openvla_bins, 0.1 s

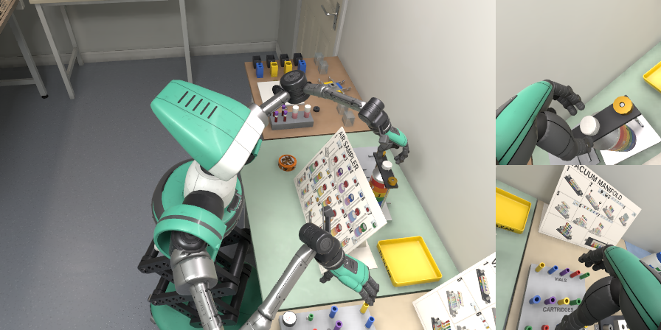R 252 305 1014, -2 69 72, 97 19 -16, 96, tips 15 -12 123, 21 106 124, 4 106 125, -13 107 122, -28 104 102. L 472 -19 1332, -2 69 73, -100 1 -3, 42, tips 15 -18 124, 24 -75 125, 6 -75 125, -10 -40 66, -22 -39 60. Base. Camera 1188, 2 -69 -72

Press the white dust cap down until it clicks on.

128 128 128 128 128 128 255 128 128 128 128 128 128 128 128 128 128 128 128 128 128 128 128 128 127 128 128 128 112 128 128 128 128 128 128 128 128 128 128 128 128 128 128 128 128 128 128
